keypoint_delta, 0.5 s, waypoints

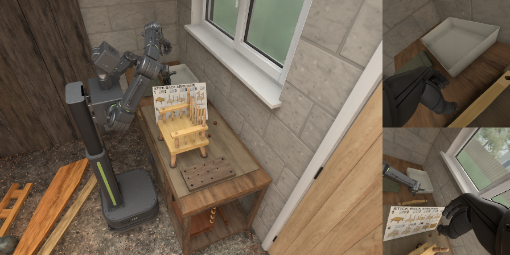R -161 623 1344, 0 100 0, 52 0 86, 21, tips 12 23 104, 18 56 105, 3 56 105, -11 57 102, -23 58 92. L -164 1098 1716, 25 95 -18, 25 -25 -94, 42, tips 13 -12 104, 18 -67 105, 3 -67 105, -10 -67 102, -23 -69 92. Base. Camera 1243, 1 68 73, 100 -2 0

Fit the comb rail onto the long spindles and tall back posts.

R500500500498500496502500504t500500500i500499500m500500500r500499500l500499500 L527566456515496501496502503t500500500i500500500m500500500r500500500l500500500 B500500500
